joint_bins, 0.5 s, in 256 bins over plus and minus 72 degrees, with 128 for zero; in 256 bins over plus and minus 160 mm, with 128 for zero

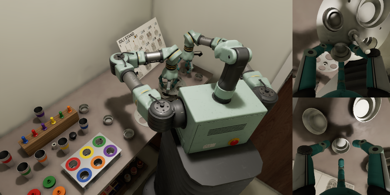R joints 90 15 -102 53 -112 97 47, 642 -142 55, 0 0 -100, -78 63 0, 66, tips 0 -41 147, 36 20 147, -36 20 147. L joints 89 22 -88 112 -127 112 -26, 427 47 105, 0 0 -100, 19 -98 0, 49, tips 0 31 147, 29 -17 147, -29 -16 147. Torso joints 356. Base. Camera -440 409 969, 67 -18 -72, -22 -98 4

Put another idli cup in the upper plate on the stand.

126 127 128 127 128 127 128 88 128 135 128 122 125 128 133 125 128 131 128 129 128 130 130 127 111 128 134 128 133 126 128 123 125 128 128 128 128 128
